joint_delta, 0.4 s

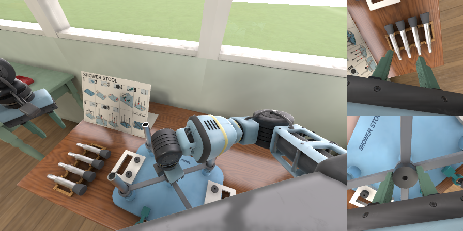R joints 85 22 -88 117 63 -96 -14, 349 -48 133, 1 -3 -100, -96 -29 0, 42. L joints 100 50 -67 97 -96 104 -106, 518 298 302, -1 -1 -100, -48 88 0, 45. Torso joints 442. Base. Camera 171 -19 653, 65 -16 -74, -24 -97 0

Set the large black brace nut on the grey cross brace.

R423494572503453443986490 L499501500502500500501500 B500500500
